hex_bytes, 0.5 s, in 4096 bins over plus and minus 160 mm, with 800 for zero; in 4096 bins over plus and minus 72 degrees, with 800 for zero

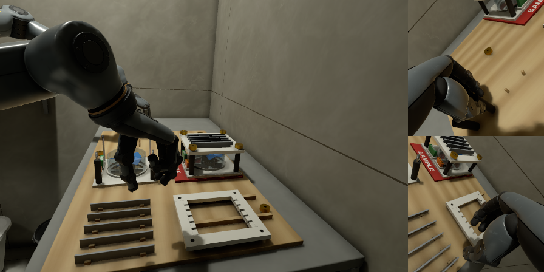R -84 204 370, 0 100 0, 76 0 65, 38, tips 17 20 124, 26 74 125, 6 74 124, -13 40 66. L -253 275 957, 0 100 0, -100 0 0, 7, tips 17 -35 124, 25 -59 125, 6 -58 125, -13 -40 66. Base. Camera 1171, 2 31 95, 100 -7 0

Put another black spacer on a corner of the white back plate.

8008008008008008009BD80080080080080080080080080080080080080F7F8725800800800FFF8057E07FA80081D7F68008167FB8007FF7CD800800800
